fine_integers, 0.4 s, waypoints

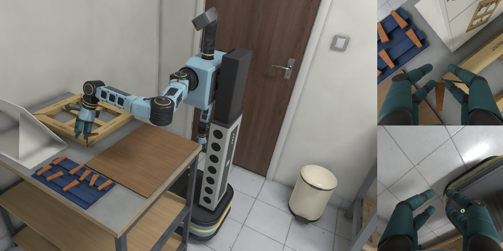R 149 -281 373, 0 0 -100, -83 56 0, 20, tips 19 -18 131, 19 18 131, -19 18 131, -19 -18 131. L 337 608 936, 21 28 -94, 79 -61 0, 27, tips 19 21 131, 19 -22 131, -19 -16 132, -19 16 133. Base. Camera -518 1255 1634, 39 -75 -53, -86 -50 8
14928,-28059,37320,14728,-27711,-38,1968,1857,-1785,13129,1857,1802,13127,-1857,1801,13127,-1857,-1799,13128,33721,60751,93579,-26392,-13042,-4788,2681,1856,2145,13107,1857,-2156,13121,-1857,-1643,13246,-1857,1633,13254,0,0,0

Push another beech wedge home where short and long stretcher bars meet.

14928,-28057,37327,14732,-27720,-39,1982,1857,-1803,13133,1857,1804,13154,-1857,1804,13154,-1857,-1804,13155,38993,50428,93318,-28107,-9881,-5204,2661,1857,2146,13105,1857,-2094,13112,-1857,-303,12801,-1857,280,12800,-8,-4,-1
